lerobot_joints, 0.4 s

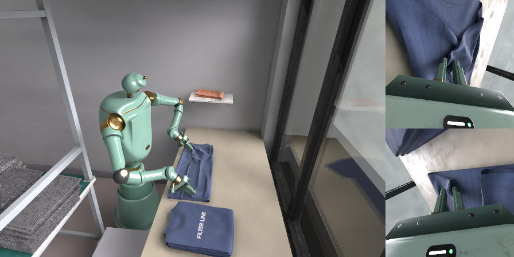R joints 45 43 -72 96 22 -55 -6, 561 -212 829, 74 10 -67, -67 -5 -74, 15. L joints 67 57 -119 125 16 -87 36, 399 267 834, 72 9 -69, 69 -15 71, 16. Torso joints 363. Base. Camera 877 -1267 1877, -25 85 -47, 96 29 1
{"right_j1.pos": 45.2, "right_j2.pos": 43.0, "right_j3.pos": -72.3, "right_j4.pos": 95.6, "right_j5.pos": 21.5, "right_j6.pos": -54.5, "right_j7.pos": -5.6, "right_grip.pos": 14, "left_j1.pos": 66.6, "left_j2.pos": 56.5, "left_j3.pos": -119.5, "left_j4.pos": 125.3, "left_j5.pos": 16.2, "left_j6.pos": -87.4, "left_j7.pos": 36.4, "left_grip.pos": 14, "t1.pos": 363.4, "forward.pos": 0.0, "left.pos": 0.0, "turn_left.pos": 0.0}

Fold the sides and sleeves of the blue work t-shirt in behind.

{"right_j1.pos": 44.6, "right_j2.pos": 44.9, "right_j3.pos": -71.8, "right_j4.pos": 99.6, "right_j5.pos": 22.7, "right_j6.pos": -57.0, "right_j7.pos": -4.8, "right_grip.pos": 14, "left_j1.pos": 66.2, "left_j2.pos": 58.0, "left_j3.pos": -119.1, "left_j4.pos": 128.6, "left_j5.pos": 16.8, "left_j6.pos": -90.1, "left_j7.pos": 36.4, "left_grip.pos": 14, "t1.pos": 363.4, "forward.pos": -0.2, "left.pos": 0.0, "turn_left.pos": 0.0}
